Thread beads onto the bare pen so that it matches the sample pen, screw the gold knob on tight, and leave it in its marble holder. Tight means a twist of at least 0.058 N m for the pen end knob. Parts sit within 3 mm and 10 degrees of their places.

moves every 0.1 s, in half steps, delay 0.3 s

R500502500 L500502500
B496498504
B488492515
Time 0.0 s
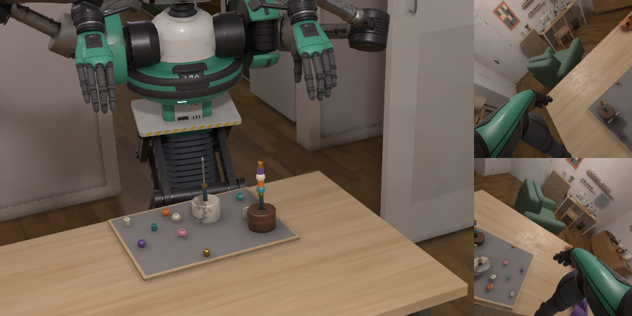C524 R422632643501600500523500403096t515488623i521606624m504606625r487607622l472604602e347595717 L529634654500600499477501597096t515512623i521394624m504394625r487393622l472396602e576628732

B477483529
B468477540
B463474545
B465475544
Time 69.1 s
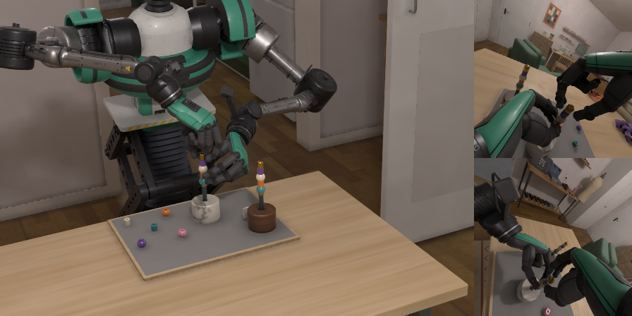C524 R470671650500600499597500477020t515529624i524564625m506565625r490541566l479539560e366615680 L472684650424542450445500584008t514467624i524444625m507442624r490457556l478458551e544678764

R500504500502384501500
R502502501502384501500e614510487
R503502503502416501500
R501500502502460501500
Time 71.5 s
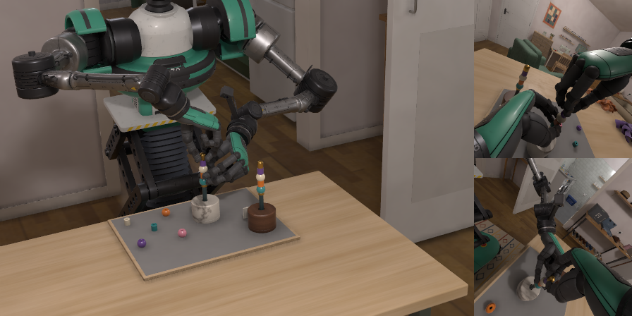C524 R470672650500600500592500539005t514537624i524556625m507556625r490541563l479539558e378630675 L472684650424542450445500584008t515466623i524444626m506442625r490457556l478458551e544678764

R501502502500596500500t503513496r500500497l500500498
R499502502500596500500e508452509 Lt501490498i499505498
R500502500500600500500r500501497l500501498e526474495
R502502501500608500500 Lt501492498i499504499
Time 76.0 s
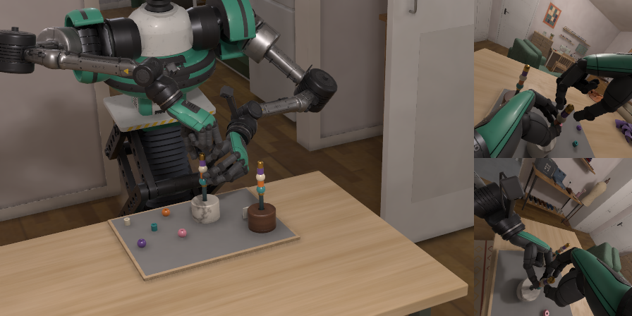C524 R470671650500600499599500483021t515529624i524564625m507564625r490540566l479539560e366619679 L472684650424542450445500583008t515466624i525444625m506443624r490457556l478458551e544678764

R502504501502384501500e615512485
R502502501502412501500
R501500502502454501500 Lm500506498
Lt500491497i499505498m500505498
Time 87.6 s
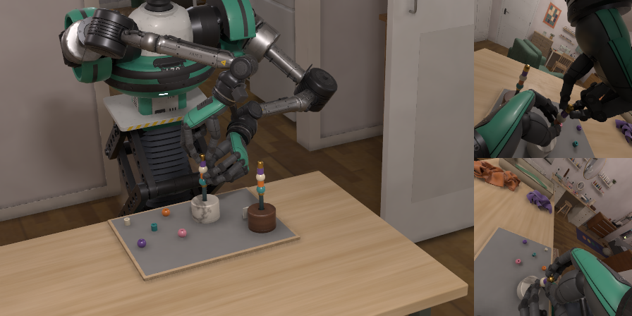C524 R470672650501600500401501488008t515534624i524557626m506557625r490543556l478541551e420610685 L472684650424542450445500584008t515466624i524443625m506443624r490457556l478458551e544677764

R499498502501386498500t500496500i500506499m500505500r500498506l501497504e410466495
R498502501501386498500t500499500i500502499r500499504l501498505
R498502501500386500500l501500503e397486498
R498504501500386500500r500500502l501500502
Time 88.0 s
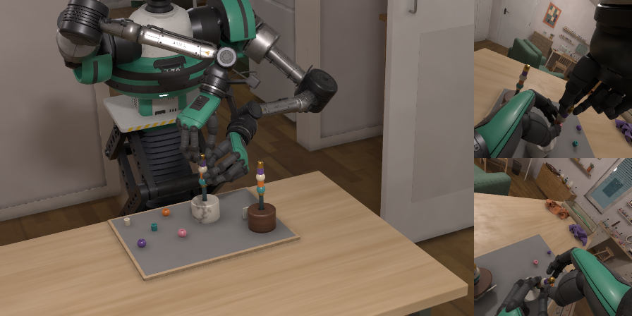C524 R470672650500600500438500422021t515529624i524564626m506565625r490542558l478541553e407602684 L472684650424542450445500584008t515466624i524443625m506443624r490457556l478458551e545678763

R498502501501386498500l500500502
R498502499501386498500r500500502e392532498
R498502499501390498500r500500502l500500502
R499502498501396498500r500500502
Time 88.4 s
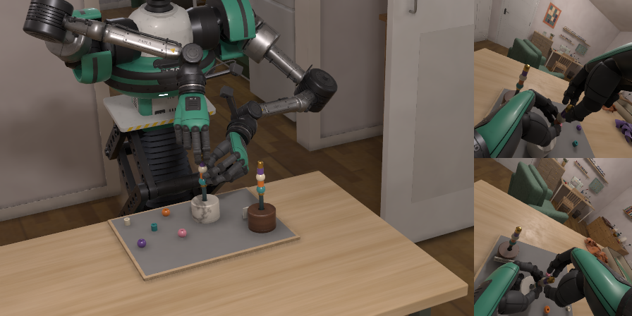C524 R470672650500600500512500401022t515529624i524565625m506565625r490541562l479539557e388600683 L472684650424542450445500584008t515466624i524443625m506443624r490457556l478458551e545678764

R499504498501404498500e451544496
R499504496501410496500r500499501
R501502496501410496500e483574481
R499502496502408499500r500499501e499598475
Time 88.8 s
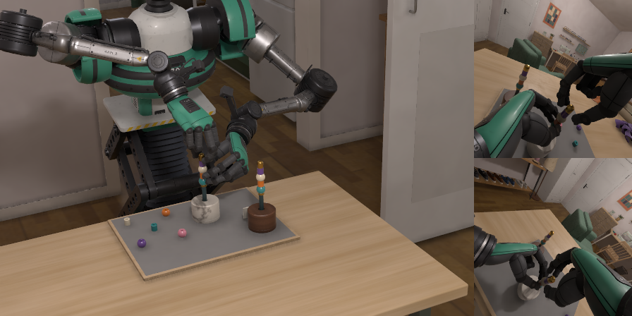C524 R470672650499600500577500436021t515529624i524565625m506565625r490541565l478539559e370607682 L472684650424542450445500584008t515466624i524443625m506443624r490457556l478458551e545678764

R497504495502404501500
R499504498502396501500
R502504501502388499500
R502504501502384499500
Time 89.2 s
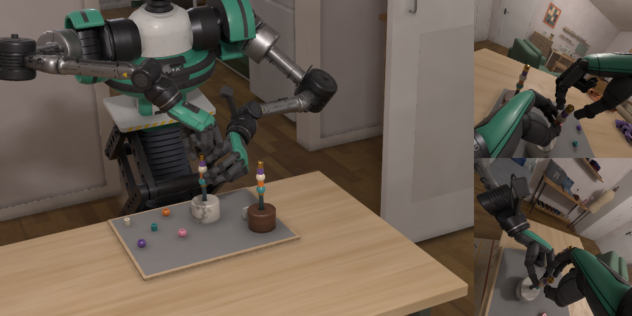C524 R470672650500600499600500494021t515529624i524565625m506565625r490540566l478539559e366621679 L472684650424542450445500583008t515466624i524443625m506443624r490457556l478458551e545678763

R502504499502386501500
R502502501502420501500
R501502502502464501500
R498502501
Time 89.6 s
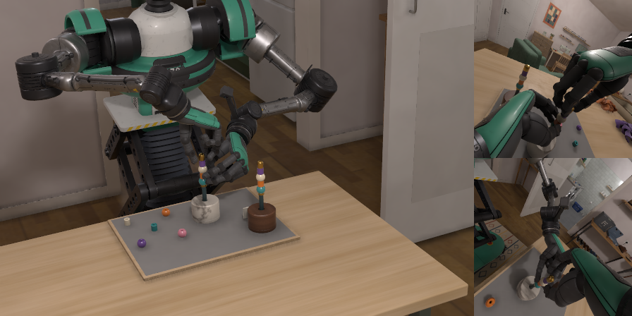C524 R470672649501600499576499565021t515529624i524565625m506565625r490540566l478539559e380631674 L472684650424542450445500584008t515466624i524443625m506443624r490457556l478458551e544678764

hold
hold
hold
R500502500500502500500t500504500i500496500m500496500
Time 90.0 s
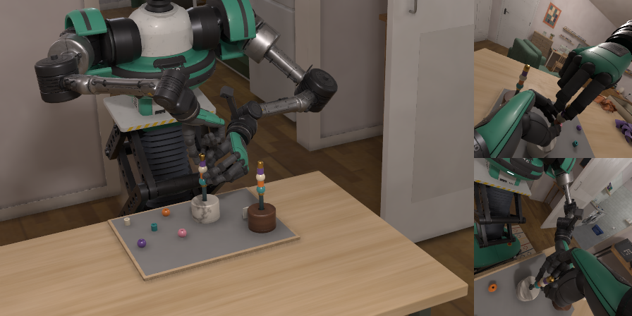C524 R470672649501600500557499582021t515529624i524565625m506565625r490540566l478539559e391632673 L472684650424542450445500584008t515466624i524443625m506443624r490457556l478458551e544678764

R498502501500504500500
R498502501500508500500t500504500i500496500m500495500
R498502501500508500500t500504500i500496500m500495500
R500502500500510500500t500504500i500496500m500495500
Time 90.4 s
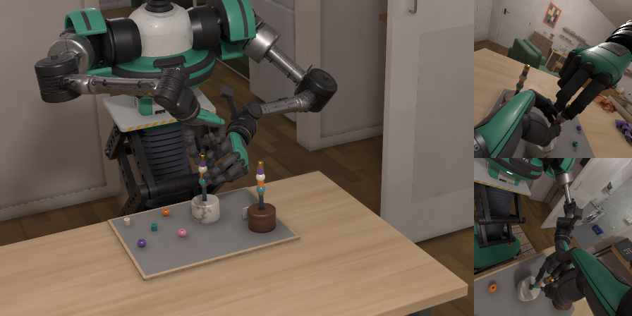C524 R470672649501600500558499581017t515531624i524563625m506563625r490540566l478539559e391632673 L472684650424542450445500584008t515466624i524443625m506443624r490457556l478458551e544678764

R500502500500520500500t500504500i500496500m500495500e479490500
R500502500499556502500t500499500i500496500m500501500
R498502499499592502500m500501500
R496502501500612500500t501506498i499499499m500497498r500500499e399480519
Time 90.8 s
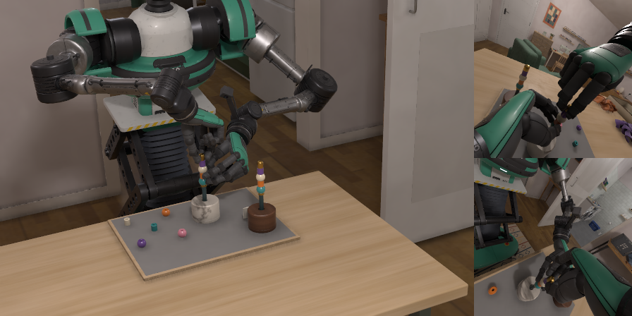C524 R470672650501600500563499578008t515535624i524558625m506558625r490540566l478539559e389632673 L472684650424542450445500584008t515466624i524443625m506443624r490457556l478458551e544678764

R497502503501614498500t501512497i498497499m500493498r500500497l501501498
R499502502499608498500t502515496i498495498m499491497e435448525
R501502502499602498500t501513496r500500497l501501497
R501502502500596500500r500500497
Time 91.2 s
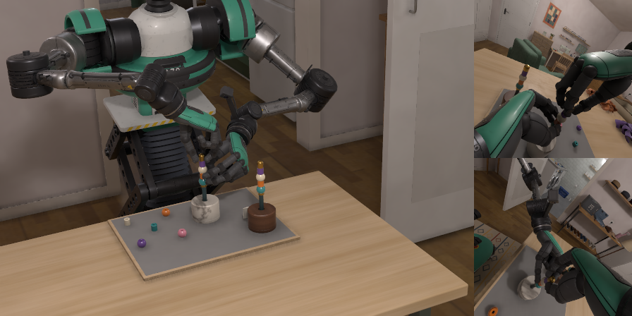C524 R469672649499600500596501527007t515535624i524556625m506558625r490540565l478539559e374629675 L472684650424542450445500584008t515466624i524443625m506443624r490457556l478458551e545678763

R501502502501596498500l500500498
R502502501500596500500r500500497l500500498e523446507
R500502500500602500500
R502502501501610502500r500501497l500501498e567446498
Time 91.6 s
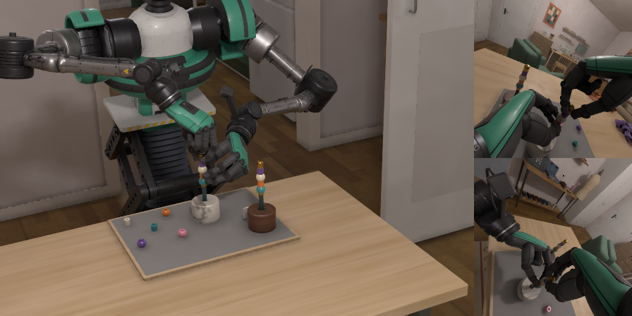C524 R469672650500600500591500459004t515537624i523556625m506557626r490540562l479540556e365620679 L472684650424542450445500584008t515466624i524443625m506443624r490457556l478458551e545678763

R502504501499616502500
R502502499499620502500t500512496r500501498l500501498e603464496
R502502499499620502500
R502502501501622502500e615486504
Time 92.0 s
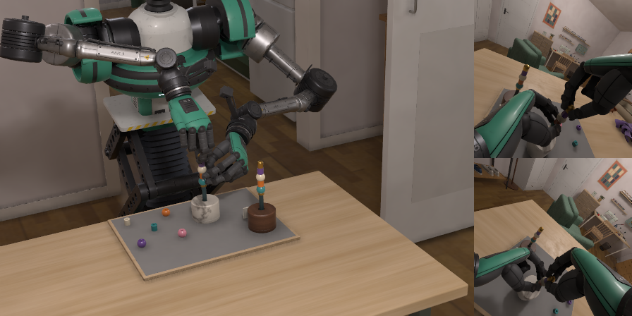C524 R469672650501600501541500409005t515537624i523556625m506557626r490540559l478541553e372611680 L472684650424542450445500584008t515466624i524443626m506443624r490457556l478458551e544678764

R501504502501622502500r500501499l500501499
R501504502501620502500
R502504501503620503500e595530508
R500504500503620503500t500513496r500501499e591526516
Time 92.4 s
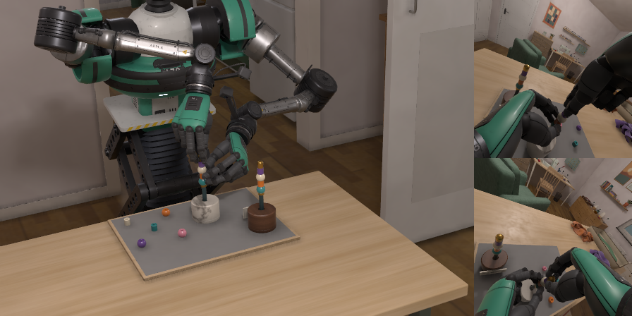C524 R470672650502600500461500408004t515537624i523556625m506556626r490541557l478541552e393606679 L472684650424542450445500584008t515466624i524443626m506443624r490457556l478458551e544678763

R499504502503620503500e584526520
R501504502504616501500e575520521
R501504502502582501500
R501502502500538500500
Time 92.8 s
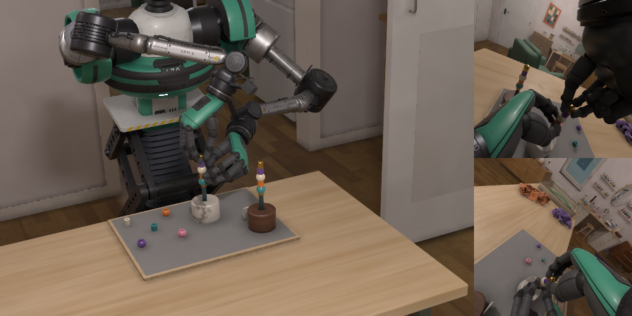C524 R470672649501600499406500466004t514537624i523555625m506556626r490542556l478542551e412610681 L472684650424542450445500584008t515466624i524443626m506443624r490457556l478458551e544678763

hold
Lt501488496
hold
Lt501490497i499504499m499506497
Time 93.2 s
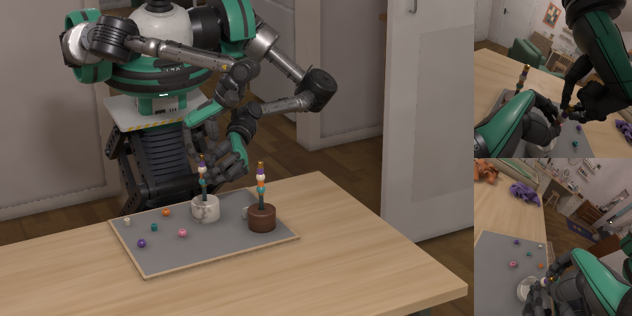C524 R470672650500600500401500513004t514537624i523555625m506556626r490542556l478542551e422614684 L472684650424542450445500584008t515466624i524443625m506443624r490457556l478458551e545678764

Lt500496499i500502500m500502499
Lt500501500i500499500m500499500
Lt500501500
Lt500501500i500498500m500498500
Lt500502500i500497500m500497500
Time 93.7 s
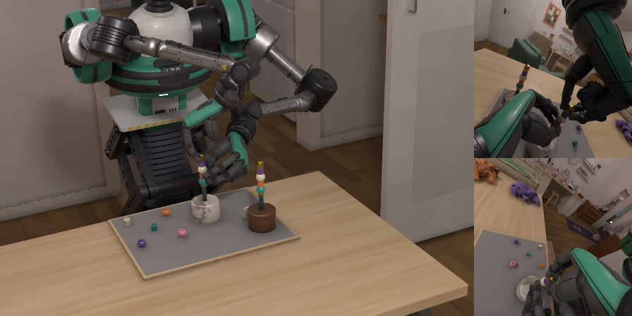C524 R470672650500600500401500513004t514537624i523555625m506557626r490542556l478542551e422614684 L472684650424542450445500584009t515467624i525443626m506443624r490457556l478458551e545678764

Lt500505500i500494500m500494500r500500501l500500501
Lt500506500i500493499r500502504l501502503
Li499495500m500496501r500503505l501503504
Rt499512495m500493496 Lt500500501r500501506l500501503
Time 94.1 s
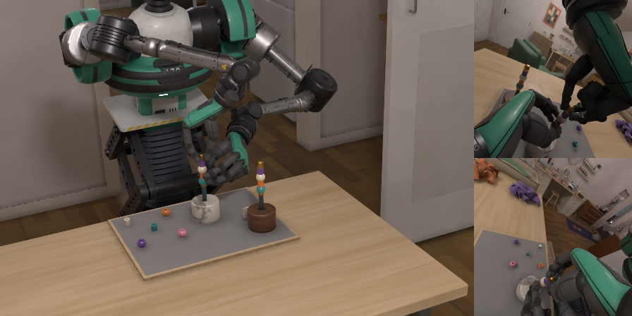C524 R470672650500600500401501513004t514537624i523555625m506556626r490542556l478542551e422614684 L472684650424542450445500584014t515469624i525440626m506440624r490457556l478458551e545678764

Lr500500503l500500502
L496502499r500500502l500500502
L494502498t500499500r500500502
Ll500500502
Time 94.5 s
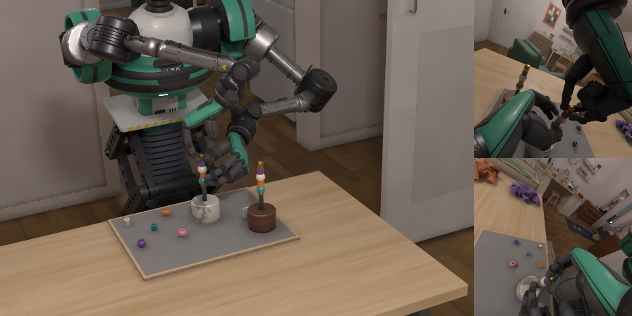C524 R470672650501600500401501513004t514537624i523555625m506557625r490542556l478542551e422614684 L472684650424542450445500584024t515474624i524434626m506435625r490459562l478460555e544678764

L498502499r500500502
R500502500 Lr500500502l500500502
hold
Ll501500501
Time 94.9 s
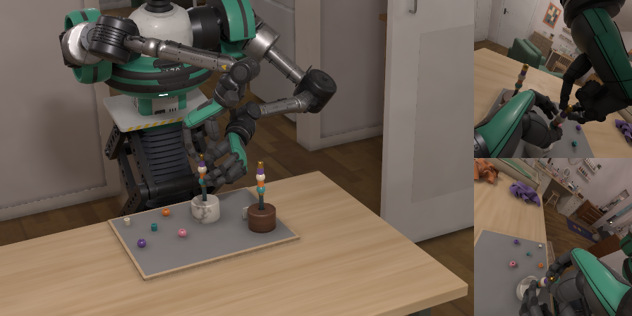C524 R470672650500600500401500513004t514537624i523555625m506557625r490542556l478542551e422614684 L471684650424542450445500584023t515472625i524434626m506435625r490459564l478460557e544678763

Lt500494500i500506500m500505500l501501501
hold
Lt500494500i500506500m500505500
L502502501t500500499i500506500m500505500
Li500506500m500501500
Li500507499m500500499
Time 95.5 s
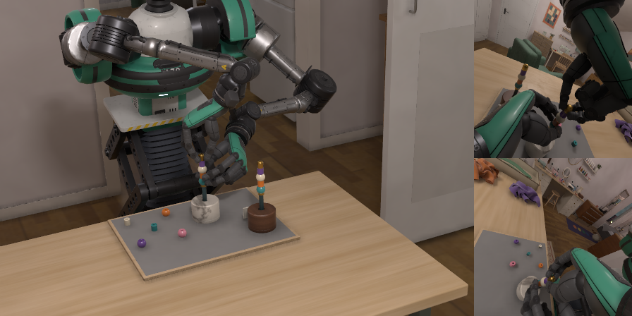C524 R470672650500600500401500513004t514537624i523555625m506557625r490542556l478542551e422614684 L471684650424542450445500584015t515469625i524439626m506439625r490459566l479461559e544678763

Lt500496499i500502499m500503499
Lt501490498i499503498m500505498r500500499l500500499
Lt501485496i498505497m500507497r500500497l501500497
Lt501484495i498507497m499507497
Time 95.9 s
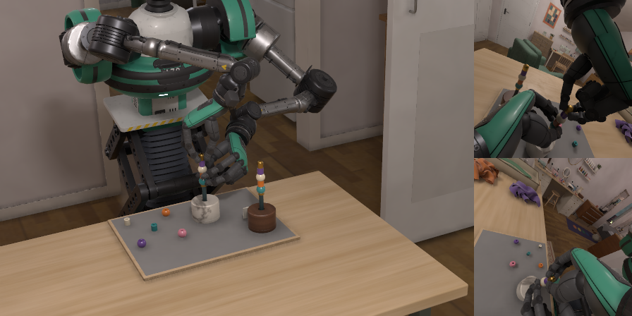C524 R470672650500600500401500513004t514537624i523555625m506557625r490542556l478542551e422614684 L472684650424542450445500583013t515470624i524445626m506440625r490459566l479461560e544678763

Lm499507497r500500497l501499497
Lt501486496r500500497l500500497
Ll500500498
Lt500490497i499505498m500505498r500500497l500500498
